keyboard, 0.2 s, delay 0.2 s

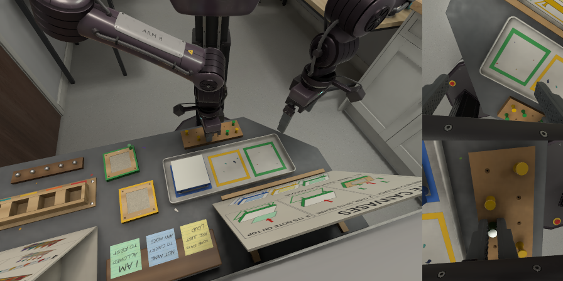R 4 588 418, 0 100 0, -26 0 96, 10. L 245 445 385, 0 100 0, -76 0 -65, 110. Base. Camera 1415, 2 83 56, 100 -2 0

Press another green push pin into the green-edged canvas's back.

R> d1 r16 x10
